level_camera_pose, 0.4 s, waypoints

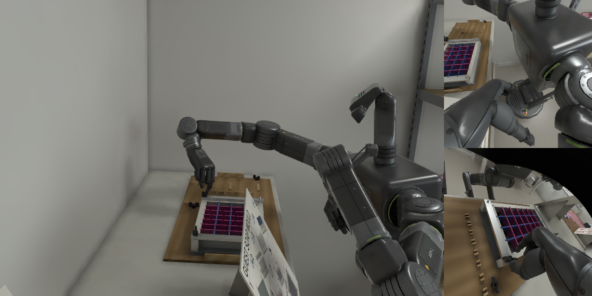R -41 550 1543, 0 100 -1, 60 0 -80, 11, tips 15 29 124, 15 65 125, 6 44 74, -10 40 66, -22 39 60. L 361 458 1019, 55 81 -19, 12 -30 -95, 96, tips 15 12 123, 21 -106 124, 4 -106 125, -13 -107 122, -28 -104 102. Base. Camera 659, 1 25 97, 100 -4 0
R490638636500600499560500420011t500500500i500500500m500500500r500500500l500500500 L590615505555581481512470405096t500500500i500500500m500500500r500500500l500500500 B500500500

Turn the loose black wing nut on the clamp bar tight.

R490642636500600500547500412011i501501500 L591614505556581482513470405096
